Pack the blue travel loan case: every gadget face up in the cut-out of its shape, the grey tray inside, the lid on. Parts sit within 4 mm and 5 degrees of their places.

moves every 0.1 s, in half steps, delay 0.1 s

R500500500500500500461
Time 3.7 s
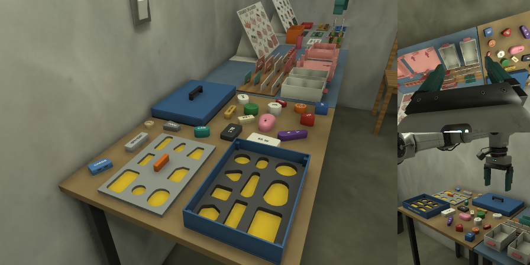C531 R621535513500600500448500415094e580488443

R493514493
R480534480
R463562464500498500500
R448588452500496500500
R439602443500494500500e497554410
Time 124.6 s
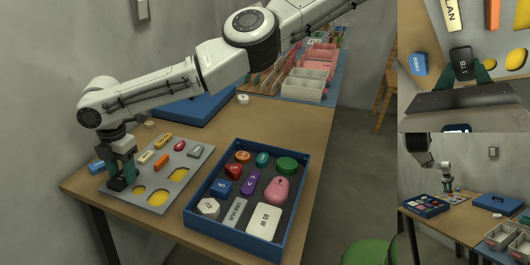C531 R445612390500600500589500454046e523526385

hold
R500500500
hold
R500500500500500500510
R500500500500500500506
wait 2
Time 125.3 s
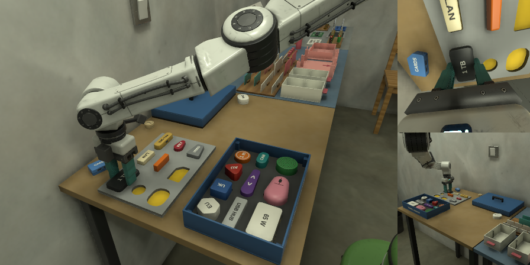C531 R445612390500600500589500454050e522526386

hold
hold
R502480500
R500460504500504500500
R500444520500516502500
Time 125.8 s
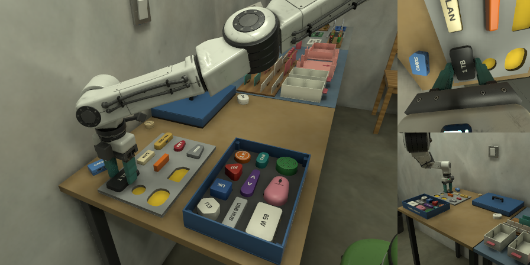C531 R445610390500600500589500454052e523526384

R505444542500528502492
R508460570500544502500
R511482595502558502500
R513496609502566504500
R511498609500566504500
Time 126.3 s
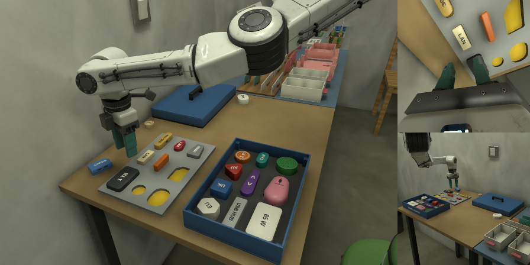C531 R446600408498600501565502424044e525525380

R511498609498566504500
R511500609499566506500
R511502607499566506500
R511502607499566506500
R511504609499566506500e482494554
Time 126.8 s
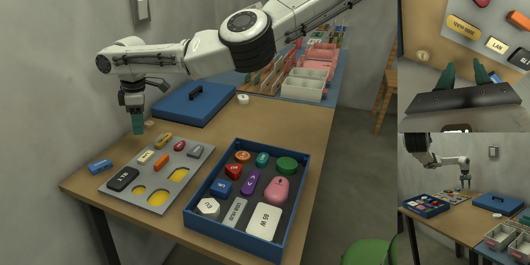C531 R449600437494600503508503400044e522527390

R513508605499566506500e483492556
R509512592497560506500
R507518576497550506500
R506520552498534504500
R503520528500518502500
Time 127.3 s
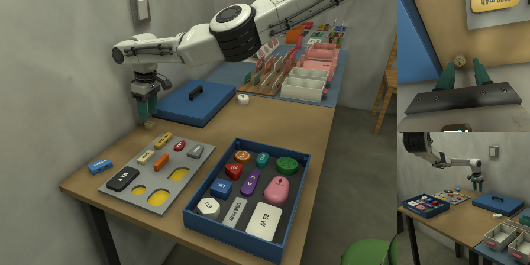C531 R451604461491599504456500410044e518526405

R501512510
R500504504500502500500
hold
R500498500
R500500498
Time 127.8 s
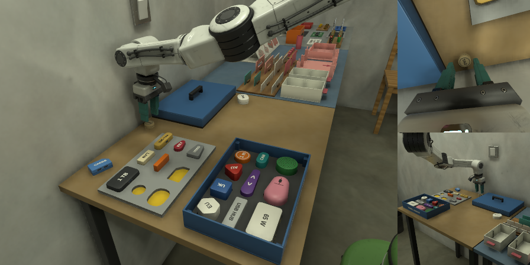C531 R451606464490599505451499413044e518527409

R500514498
R500528498
R502530498
R502524498502500502480
R500514500
